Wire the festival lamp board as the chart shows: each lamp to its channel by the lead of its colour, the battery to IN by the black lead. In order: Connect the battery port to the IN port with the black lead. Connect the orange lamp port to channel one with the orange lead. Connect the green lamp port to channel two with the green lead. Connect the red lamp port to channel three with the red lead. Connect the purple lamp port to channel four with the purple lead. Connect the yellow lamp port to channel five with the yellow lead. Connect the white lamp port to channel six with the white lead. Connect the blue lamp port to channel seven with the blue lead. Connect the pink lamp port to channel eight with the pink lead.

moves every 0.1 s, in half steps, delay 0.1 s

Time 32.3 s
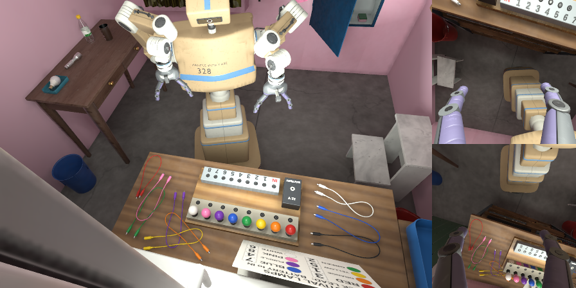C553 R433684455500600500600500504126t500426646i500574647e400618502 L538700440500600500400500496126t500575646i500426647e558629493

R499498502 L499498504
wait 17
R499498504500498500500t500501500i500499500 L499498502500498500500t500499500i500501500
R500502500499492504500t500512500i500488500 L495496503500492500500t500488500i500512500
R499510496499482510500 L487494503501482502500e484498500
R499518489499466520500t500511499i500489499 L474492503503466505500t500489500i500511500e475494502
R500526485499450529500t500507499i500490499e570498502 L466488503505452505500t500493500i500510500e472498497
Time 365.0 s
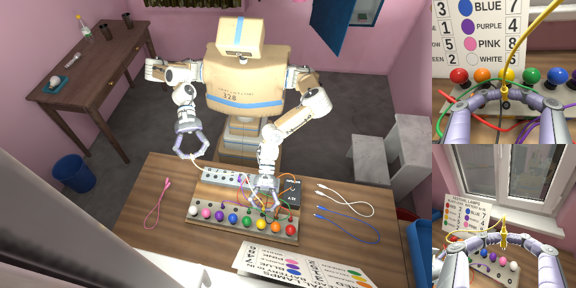C553 R460670362511535407401501489005t500489629i500510630e419658469 L517738341484550415402501519005t500512629i500491630e573675421

L499506502499500498500
L499508504
L501508504498500499500
L501508502
L501508502
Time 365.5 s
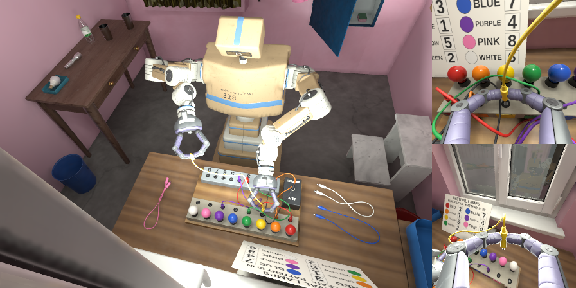C553 R460670362511535407401501489005t500489629i500510630e420658469 L517740341485550415402502519005t500512629i500491630e572676421

L499508502498500499500e500518494
L499508502e502522492
L501508502e505524491
L501508502
L501508502
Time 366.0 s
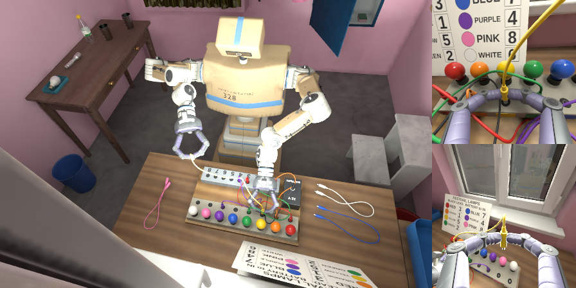C553 R460670362511535407401501489005t500489629i500510630e419658469 L517743341485549414402503519005t500512629i500491630e573680420

R501498504 L499508502
L499508504
L499508504
L501508502
L501510504
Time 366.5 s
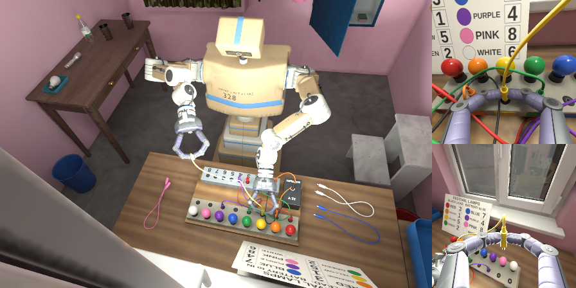C553 R460670362511535407401501489005t500489629i500510630e419658469 L517745341485549414402503519005t500512629i500491630e573682419

L501514504500500500500
L501516504
L501518504
L501520504
L501524504
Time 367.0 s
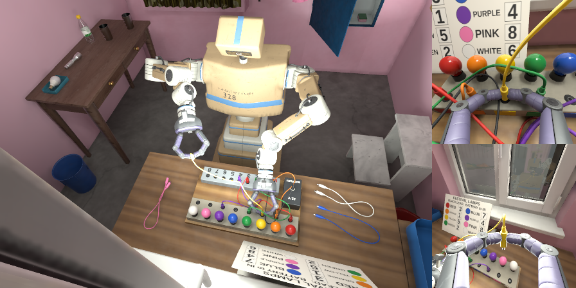C553 R460670362511535407401501489005t500489629i500510630e419658469 L517747341485548414402502518005t500512629i500491630e573683419

L501524502
L501524504
L501496502500500500500
hold
L501498502500500500500
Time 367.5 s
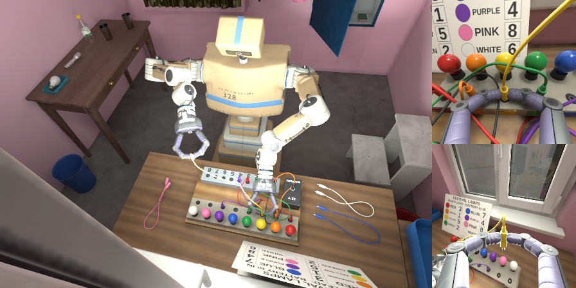C553 R460670361511535407401501489005t500489629i500510630e420658469 L517747341485548414402502518005t500512629i500491630e573683418

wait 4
Lt500483489i500527480
Lt500490494i500516489
Lt500502499i500499497
Lt500507501i500491500
Lt500508502i500490501
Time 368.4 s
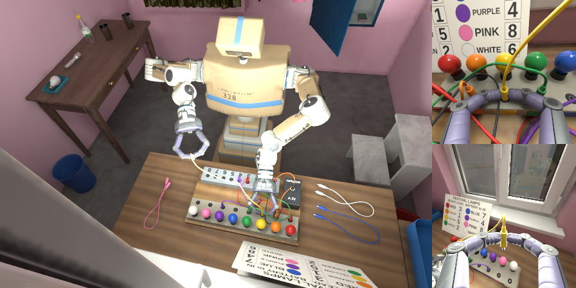C553 R460670362511535407401501489005t500489629i500510630e419658469 L517747341485548414402503518006t500513629i500490630e573683419

L501498504t500507502i500490502
Lt500503500i500492501
hold
L499496502500500500500
L499494502
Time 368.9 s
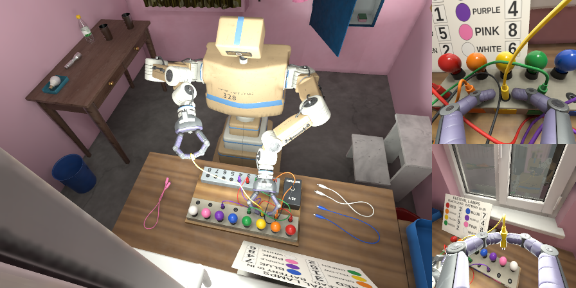C553 R460670362511535407401501489005t500489629i500510630e419658469 L517747341485548414402502518025t500520630i500478631e573683418

L501484504t500501501i500499500
L500466506i500500501
L502448509i500501500
L501430511i500502500
L503418511t500499500i500503500
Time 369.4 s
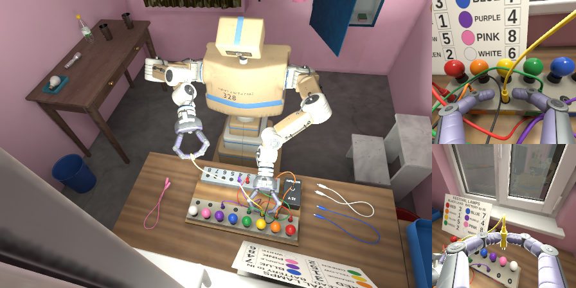C553 R460670362511535407401501489005t500489629i500510630e419658469 L517740342485548414402502519026t500521630i500478631e575678420

L503408511
L505410520
L506424539
L507442550
L508460546
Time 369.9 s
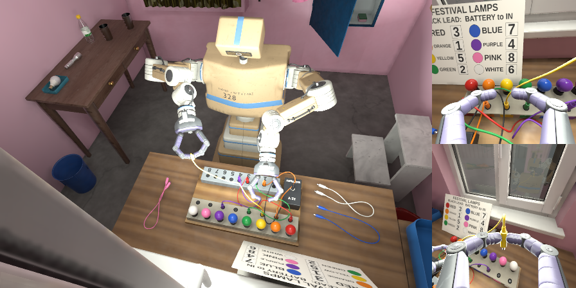C553 R460670362511535407401501489005t500489629i500510630e419658469 L519720348485548414402502519022t500520630i500481631e578666425

L506476533
hold
L500496506
hold
hold
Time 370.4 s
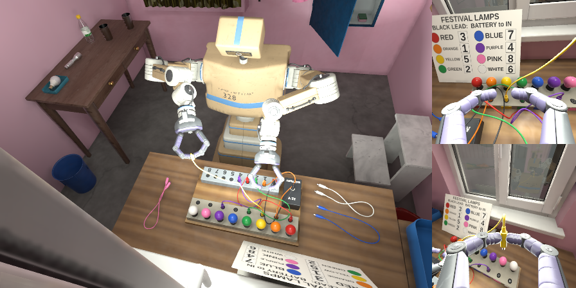C553 R460670362511535407401501489005t500489629i500510630e419658469 L519716353485549414402502518022t500520630i500481631e579664427

hold
L512492507502504501500i500501499
L529486516502508501500t500496497i500508496
L557474526504514501500t500497500i500503500
R503500503 L582466534504520499500t500495498i500508497
R509508506 L600458543506524500500t500502501i500499501e649502546
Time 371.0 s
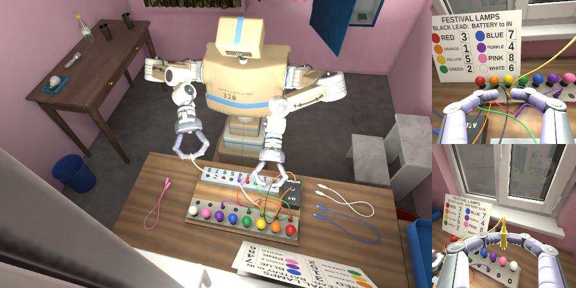C553 R460670362511535407401501489005t500489629i500510630e419658469 L527713357479550416403502525015t500517629i500485629e596662430

R518520511 L607456547506526500500t500501501i500498501e653516562
R536542520 L602456546506526500500
R553566527 L587462538506524500500
R566588532500502500500 L563472527506518500500
R571596536 L537482518504510501500
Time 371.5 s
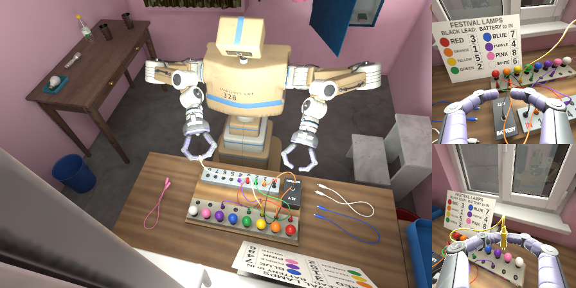C553 R467679365511535407401501489005t500489629i500510630e419660467 L550704366463553424410501544017t500517630i500484630e625667443

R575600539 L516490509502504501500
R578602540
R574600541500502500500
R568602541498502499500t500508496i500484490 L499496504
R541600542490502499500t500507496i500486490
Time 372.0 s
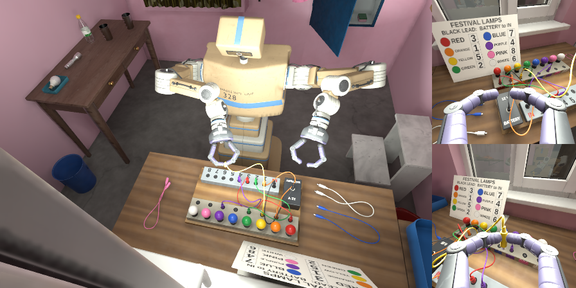C553 R487705374510534407401501490005t500489629i500510630e430668459 L555702368459555427412500548017t500517630i500484630e630670446

R510598540482500499500
R486596538474500497500t500508495i500484489
R473588530470500496500t500508496i500485490
R478574521472500497500t500509495i500483488
R487558511478500498500i500484489
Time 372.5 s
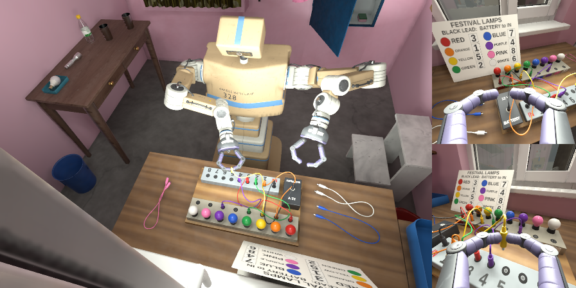C553 R489731383510516402401501490005t500489630i500510630e436685451 L555702368459555427412500548017t500517630i500484630e630670446

R494538507484502498500t500507496i500486490
R497520503490500499500
hold
R499498504
hold
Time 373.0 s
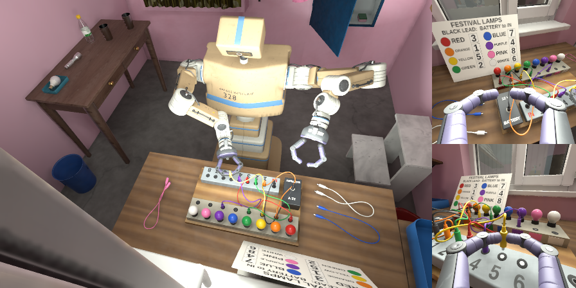C553 R488739383510506401401501490005t500489630i500510630e440688450 L555702368459555427412500548017t500517630i500484630e630670446

hold
hold
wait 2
R499498502 L497496503
hold
hold
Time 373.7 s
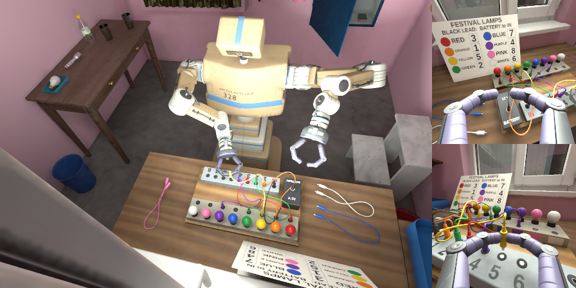C553 R488739383510506401401501490005t500489630i500510630e441688450 L555702368459555427412500548017t500517630i500484630e630670446

L498496501
hold
R497498503
R499502504498502499500
R501506504496500499500
R501508504494500498500
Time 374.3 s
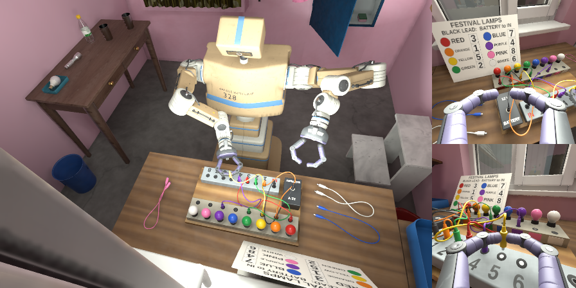C553 R488740383510505401400501490005t500489630i500510630e441689450 L555702368459555427412500548017t500517630i500484630e630670446

R501508504494500500500
R501510504
R499508504
R499508504
R499508504
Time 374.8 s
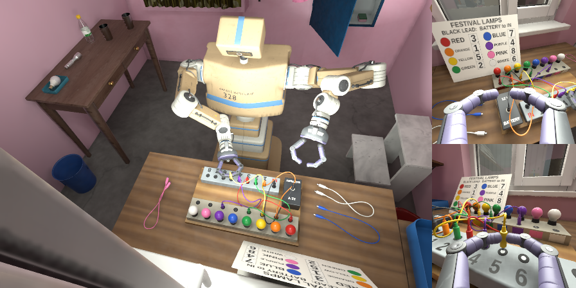C553 R488742384510502401400501490005t500489630i500510630e443691450 L555702368459555427412500548017t500517630i500484630e630670446

R499510504
R499510504
R499512504t500510495i500483488
R499514502t500511493i500481486
R499516502t500513492i500478484
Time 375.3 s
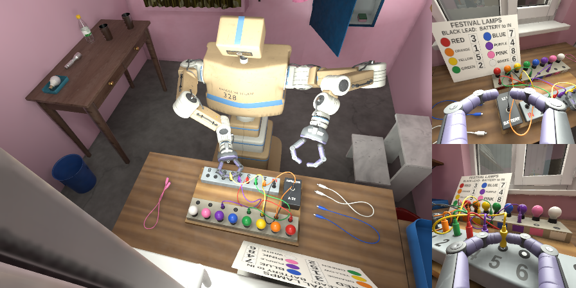C553 R488744384510501400400501490005t500489630i500510630e445692450 L555702368459554427412500548017t500517630i500484630e630670446

R499518504t500515490i500476481
R499522504t500516489i500474478
R499518504t500517488i500473477
R499496504500500500500t500517487i500473479
R499496504502500501500
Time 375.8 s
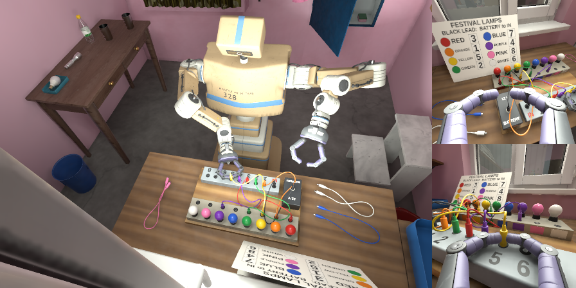C553 R488746383510501400400501490004t500489629i500510630e446693449 L555702368459554427412500548017t500517630i500484630e630670446

hold
hold
hold
hold
R497502505t500515489i500476482
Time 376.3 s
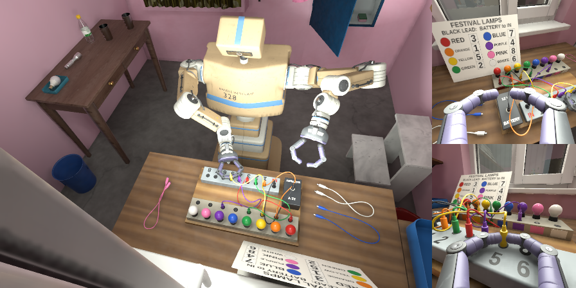C553 R488746383510502400400501490004t500489629i500510630e446693449 L555702368459555427412500548017t500517630i500484630e630670446

R497504505t500512492i500480486
R499506504t500509495i500486491
Rt500511493i500483488
Rt500513492i500480486 L498498501
Rt500514490i500478483
R499498502500500500500t500516489i500475481
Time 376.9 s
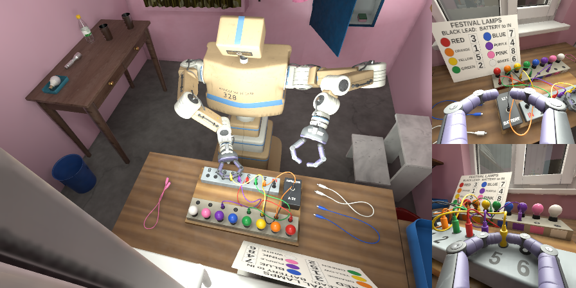C553 R488746383510501400400501490004t500489629i500510630e446693449 L555702368459555427412500548017t500517630i500484630e630670446

hold
hold
hold
R499496504
hold
hold
